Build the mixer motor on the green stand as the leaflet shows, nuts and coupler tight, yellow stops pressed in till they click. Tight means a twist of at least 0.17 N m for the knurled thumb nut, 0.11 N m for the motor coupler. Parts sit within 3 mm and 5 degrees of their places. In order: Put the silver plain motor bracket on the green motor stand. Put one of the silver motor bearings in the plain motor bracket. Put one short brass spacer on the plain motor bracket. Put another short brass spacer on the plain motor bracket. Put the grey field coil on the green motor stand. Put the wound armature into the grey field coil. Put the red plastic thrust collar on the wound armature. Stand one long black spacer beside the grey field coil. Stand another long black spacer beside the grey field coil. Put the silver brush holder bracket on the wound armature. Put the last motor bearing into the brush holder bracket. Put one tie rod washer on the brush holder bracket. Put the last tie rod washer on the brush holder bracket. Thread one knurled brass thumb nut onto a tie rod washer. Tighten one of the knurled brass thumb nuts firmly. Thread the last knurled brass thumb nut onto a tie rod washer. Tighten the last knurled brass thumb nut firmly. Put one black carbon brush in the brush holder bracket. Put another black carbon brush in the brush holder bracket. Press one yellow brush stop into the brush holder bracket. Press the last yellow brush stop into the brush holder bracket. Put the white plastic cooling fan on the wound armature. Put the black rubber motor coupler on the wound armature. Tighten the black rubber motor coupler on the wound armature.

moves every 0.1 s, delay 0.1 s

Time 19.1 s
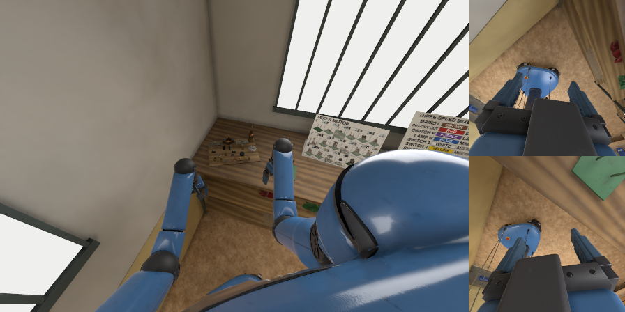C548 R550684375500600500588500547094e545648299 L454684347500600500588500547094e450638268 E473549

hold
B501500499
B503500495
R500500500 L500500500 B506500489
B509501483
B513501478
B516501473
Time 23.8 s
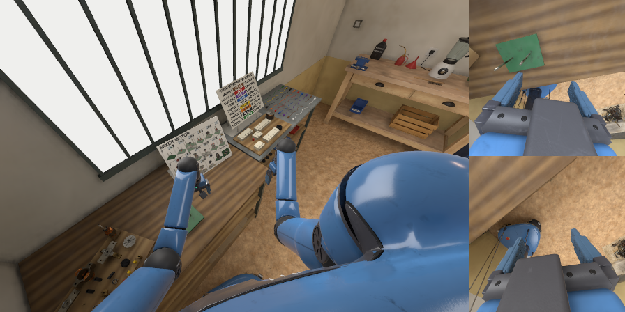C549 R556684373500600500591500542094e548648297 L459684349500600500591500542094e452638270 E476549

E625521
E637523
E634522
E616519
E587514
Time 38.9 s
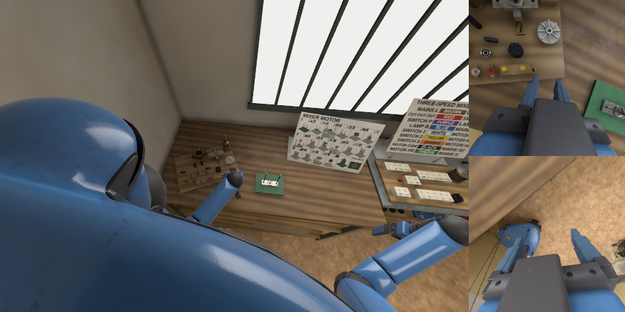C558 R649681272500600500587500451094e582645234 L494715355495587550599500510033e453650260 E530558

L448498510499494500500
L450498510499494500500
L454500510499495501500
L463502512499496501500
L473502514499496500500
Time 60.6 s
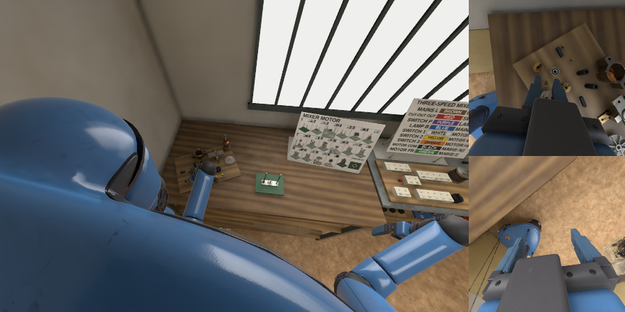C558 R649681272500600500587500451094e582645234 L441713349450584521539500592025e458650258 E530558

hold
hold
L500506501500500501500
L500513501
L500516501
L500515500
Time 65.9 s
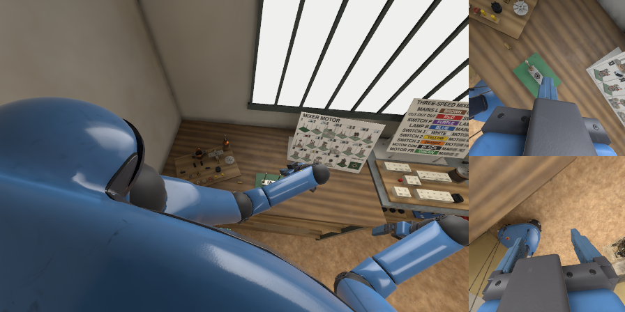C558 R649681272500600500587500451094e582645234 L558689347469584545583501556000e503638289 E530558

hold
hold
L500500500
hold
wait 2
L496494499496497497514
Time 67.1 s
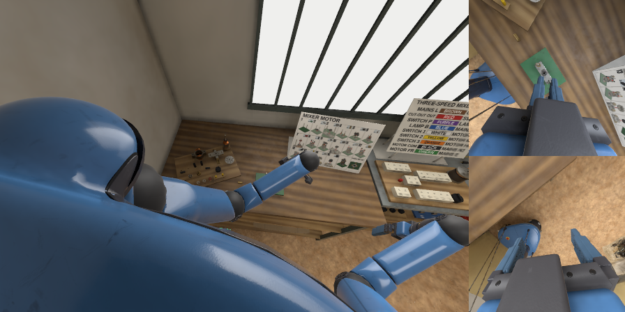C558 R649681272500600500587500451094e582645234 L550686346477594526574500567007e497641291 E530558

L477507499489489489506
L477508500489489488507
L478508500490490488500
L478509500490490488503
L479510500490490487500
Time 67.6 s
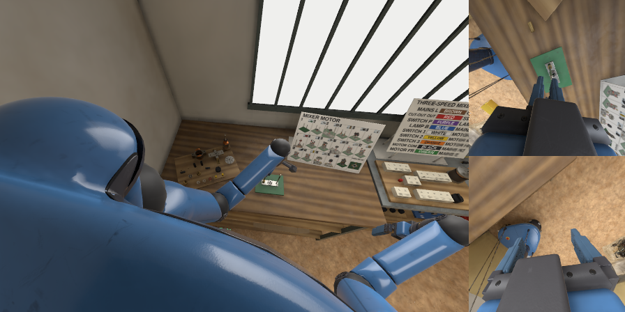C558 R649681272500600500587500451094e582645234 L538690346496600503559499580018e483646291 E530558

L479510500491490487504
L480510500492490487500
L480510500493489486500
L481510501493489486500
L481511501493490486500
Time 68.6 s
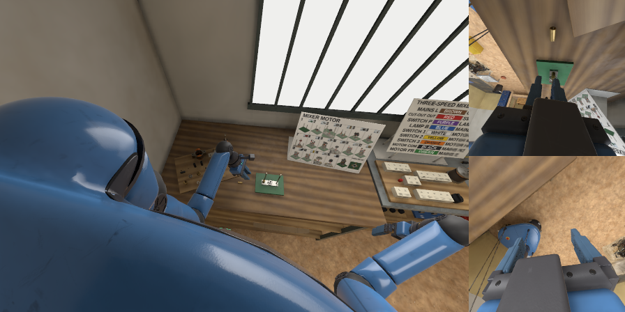C558 R649681272500600500587500451094e582645234 L517702347552584487524500597022e463651278 E530558

L484515503497489485505
L486516503498489485497
L488516503499490485500
L493515502499493488500
L496512501499495492500
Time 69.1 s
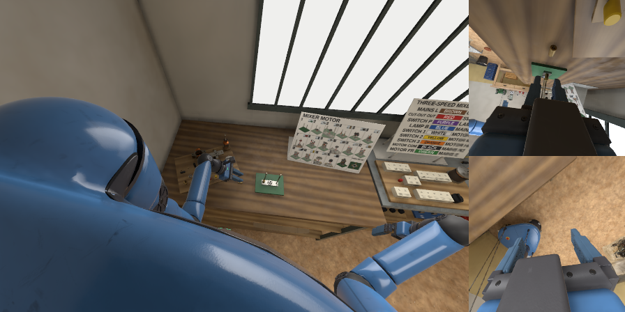C558 R649681272500600500587500451094e582645234 L509711348576565497505500600025e460651273 E530558

L499507501
L500502500500499499500
hold
hold
hold
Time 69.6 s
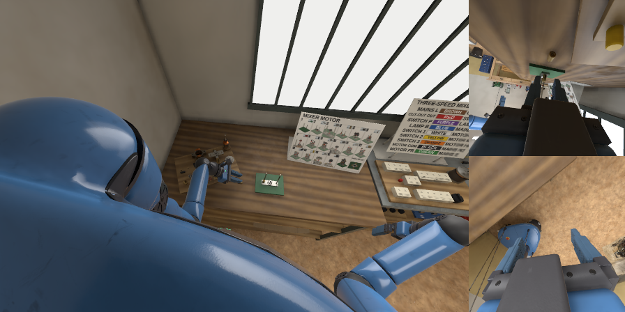C558 R649681272500600500587500451094e582645234 L508713348579561499501500600025e460651273 E530558

L499509501
L498518502
L498522502501499501500
L499523502
L500518501500500500500
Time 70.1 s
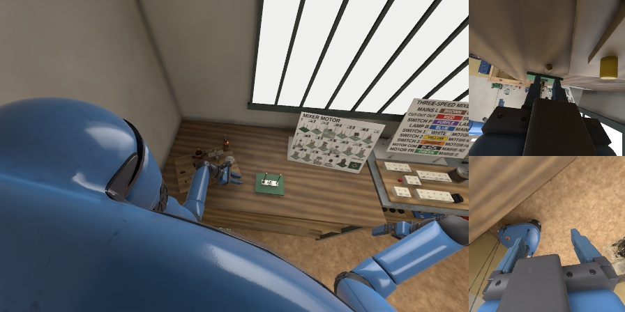C558 R649681272500600500587500451094e582645234 L508721349579562500501500600025e460651276 E530558

L500512500
hold
hold
L500500499
L500500499500500500475
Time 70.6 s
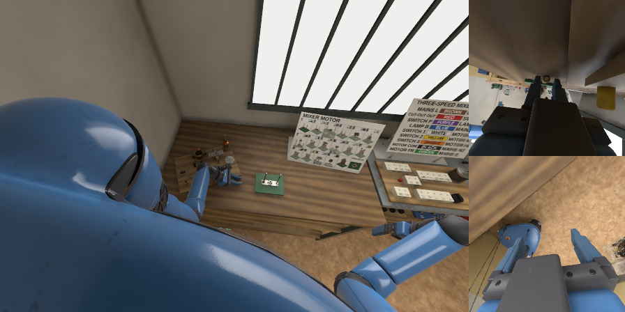C558 R649681272500600500587500451094e582645234 L508725349579561499501500600025e460651279 E530558

hold
hold
hold
hold
hold
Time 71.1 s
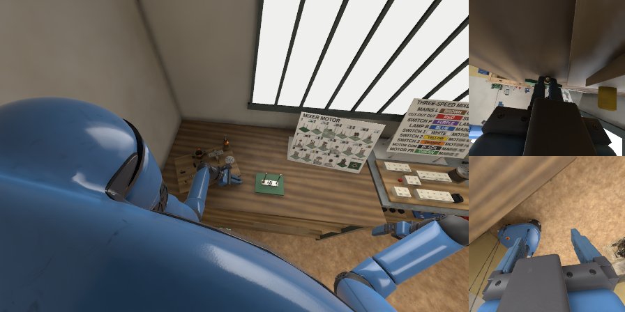C558 R649681272500600500587500451094e582645234 L508725349579561500501500600012e460651279 E530558

L500499500
L500492500
L500484500
L500482500
L500485499500500500500
L500492499
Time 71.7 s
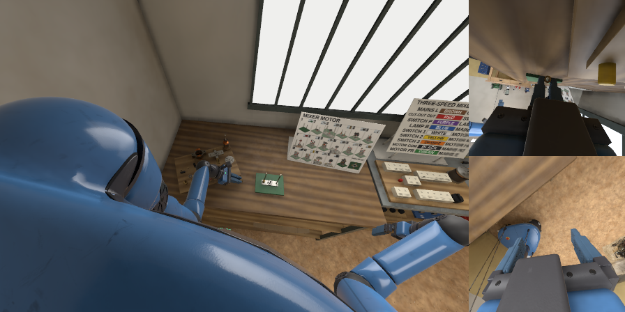C558 R649681272500600500587500451094e582645234 L508720349579562500501500600012e460651276 E530558

hold
hold
L501493498500503504500
L503487495501506509500
L507485491501509512500
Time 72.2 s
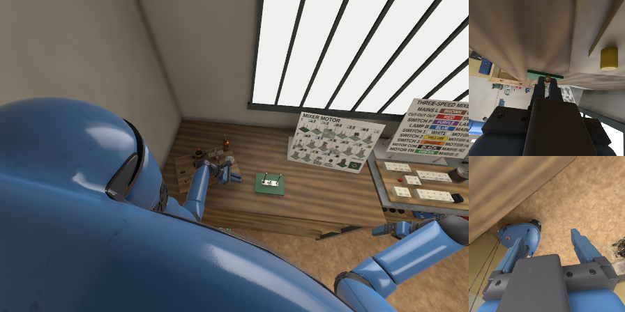C558 R649681271500600500587500451094e582645234 L508717349577563498502500600012e460651275 E530558

L510486488501510514500
L512487488502511515500
L513489488503511514500
L514490489503511513500
L515490489504511513500
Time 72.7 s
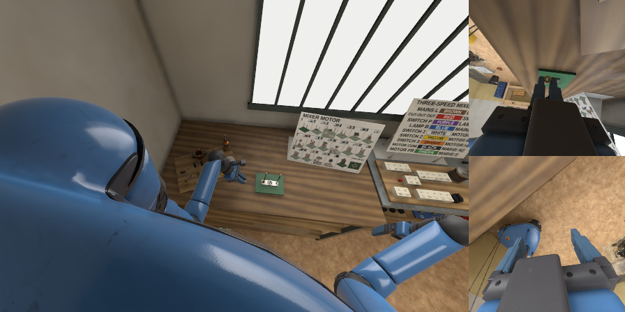C558 R649681272500600500587500451094e582645234 L514710343557582488521499598012e461651273 E530558

L516490491505511514500
L516490492505510514500
L516490493505510513500
L516490494505511513500
L517490495506511513500
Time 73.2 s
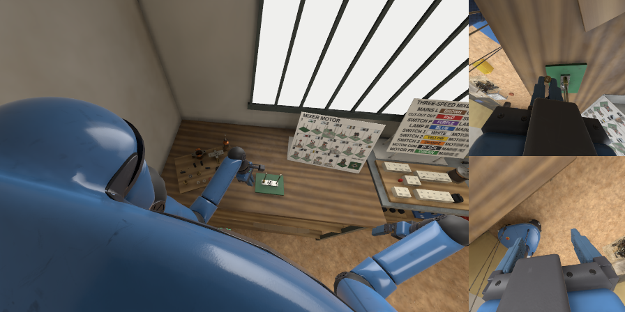C558 R649681272500600500587500451094e582645234 L522705338531594487540499591012e464651277 E530558

L517489496507511512500
L517489497507510512500
L517489498508510512500
L518489499509511511500
L519489500509511511500
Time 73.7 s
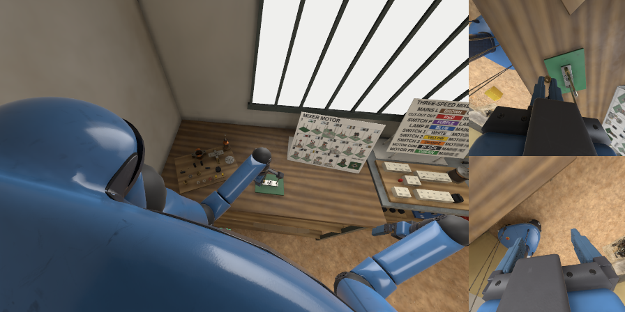C558 R649681272500600500587500451094e582645234 L532699336505600497558500581012e472650283 E530558

L519489501509510511500
L519489503510510510500
L519488504511511510500
L519488505511511510500
L519488505511510509500
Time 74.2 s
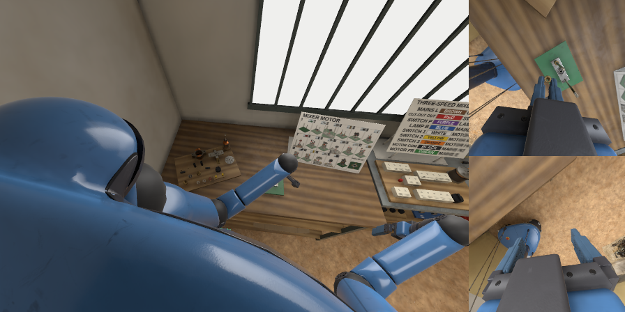C558 R649681272500600500587500451094e582645234 L542693338485598516574500568012e484647286 E530558

L520489506512510508500
L521490508512511508500
L521491509512511508500
L520495509513511507500
L518500509513510506500
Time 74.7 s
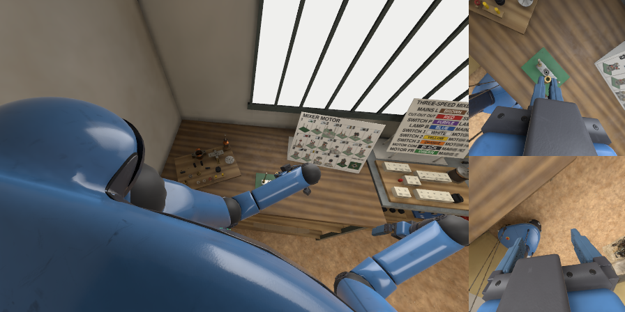C558 R649681272500600500587500451094e582645234 L554687342475586544587500550012e497642285 E530558

L512505507509507504500
L506507504505505502500
L502505502
hold
hold
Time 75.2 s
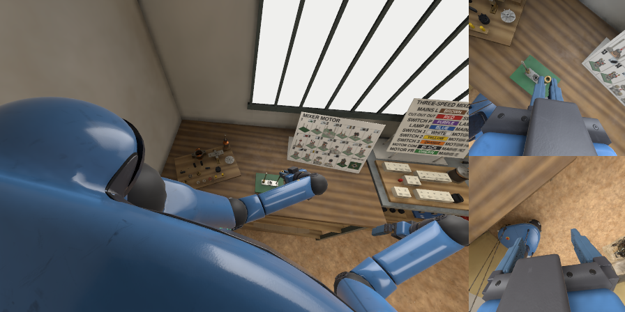C558 R649681272500600500587500451094e582645234 L559689345475579556591500541012e499641285 E530558

hold
hold
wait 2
L500503500501500500500
L500506500
L500506500
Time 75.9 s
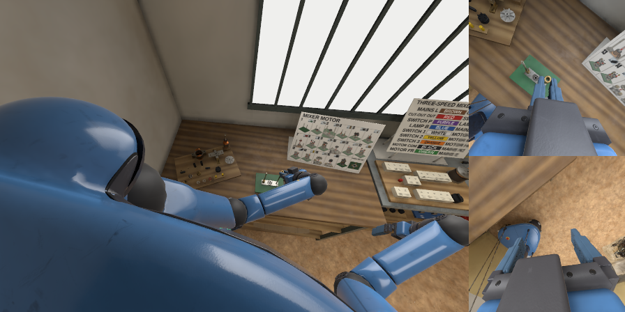C558 R649681272500600500587500451094e582645234 L559690345475579556591500541012e499642285 E530558

L500505500
hold
hold
hold
L500508500
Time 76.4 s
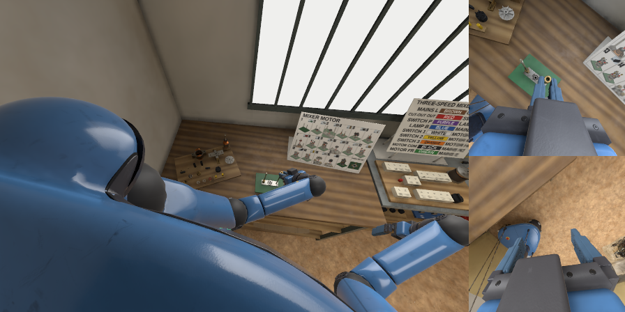C558 R649681272500600500587500451094e582645234 L559692345475579557591500541012e499641285 E530558

L500517500500499501500
L500522500
L500524500
L500525500
L500525500500501499500
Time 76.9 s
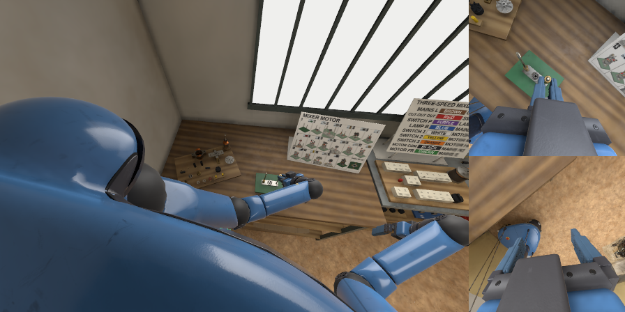C558 R649681272500600500587500451094e582645234 L559701345474578556591501542012e501640285 E530558

L499525500
L499524500
L500523500
L500521500
L500516500
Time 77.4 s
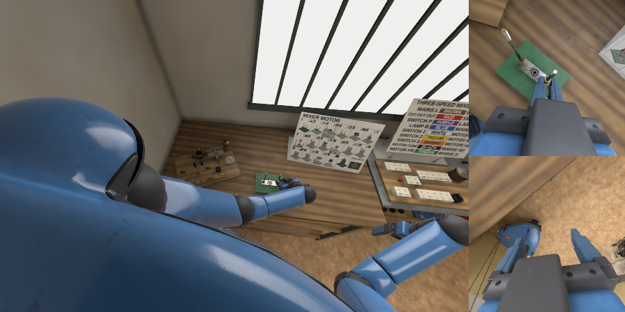C558 R649681272500600500587500451094e582645234 L559715345475578557591500541012e505638287 E530558

L500510500500500500515
L499505500500500500510
hold
hold
hold
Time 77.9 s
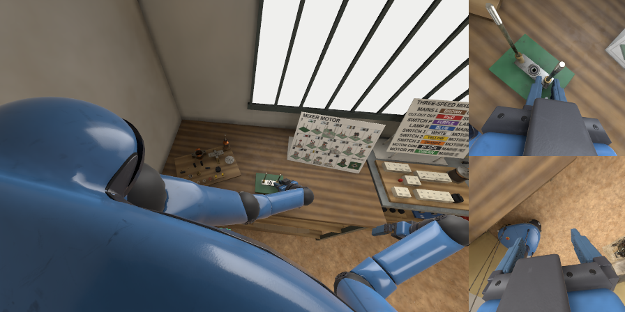C558 R649681272500600500587500451094e582645234 L559720345474578557591500541027e508636288 E530558

hold
hold
hold
L504497491
L508494481
L507493476499502499505
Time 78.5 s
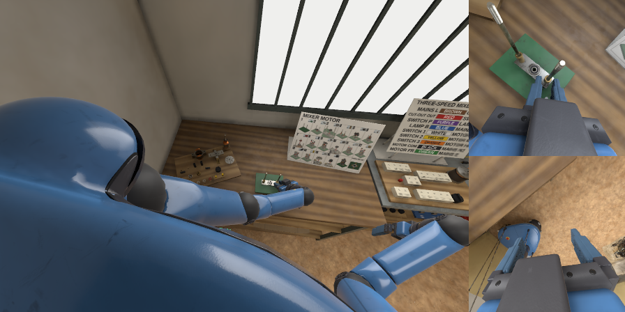C558 R649681272500600500587500451094e582645234 L560720344474578557591500541022e508636287 E530558

L502493476498505499507
L489493482497509499500
L476493491495511499513
L463494502494513499500
L456495511494516499506
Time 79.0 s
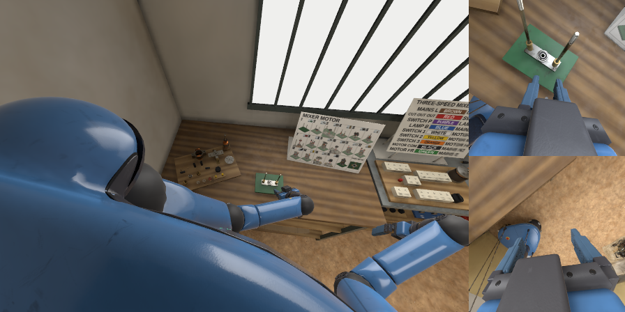C558 R649681272500600500587500451094e582645234 L557716333483582555596500530035e493644280 E530558

L453495516494517499500
L454495519494517499506
L456496520494517500500
L457496521494517501507
L457495523493517501500
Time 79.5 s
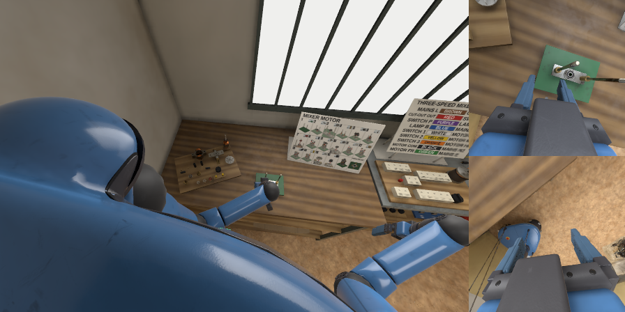C558 R649681272500600500587500451094e582645234 L533713341501588547600500498047e464651273 E530558

L457495524493517501506
L457496525494517502500
L458496525495517503506
L459495526494517503500
L459495527494517504506
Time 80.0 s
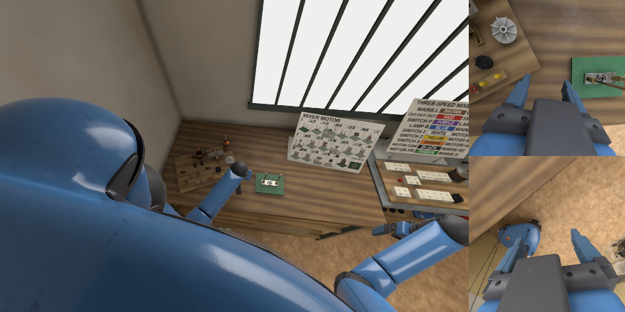C558 R649681272500600500587500451094e582645234 L509711354512594533594499466066e458651268 E530558

L459495528495518504500
L459495529495518505500
L459496529494517505500
L460496529494517505500
L460496530495517506500
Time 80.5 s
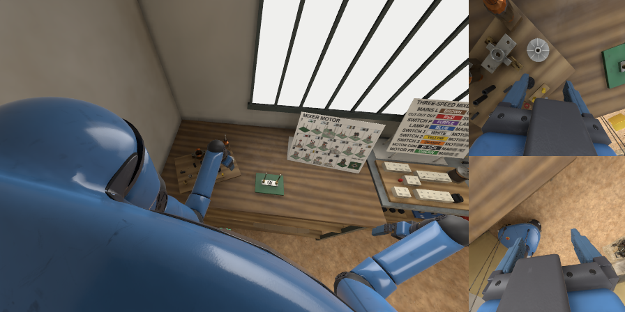C558 R649681272500600500587500451094e582645234 L486708369515597518578499438072e462651280 E530558

L459496530496517506500
L459497529496517506500
L459498529496517507500
L459500527497516507500
L461502523498515506500
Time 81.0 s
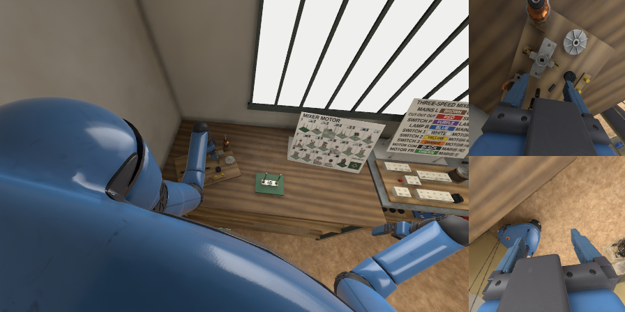C558 R649681272500600500587500451094e582645234 L464707385509599505554500416072e460646302 E530558

L466505515498513505500
L472507509499510504500
L480507503499507503500
L487506500500504503500
L493503499500502502500
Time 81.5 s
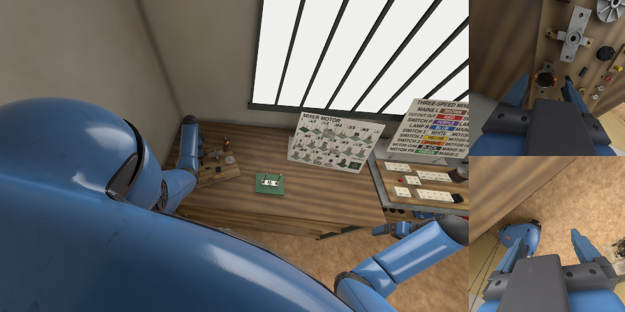C558 R649681272500600500587500451094e582645234 L447710392501600500534500406072e455640313 E530558

L498501499
hold
hold
hold
L500508500
L499517500
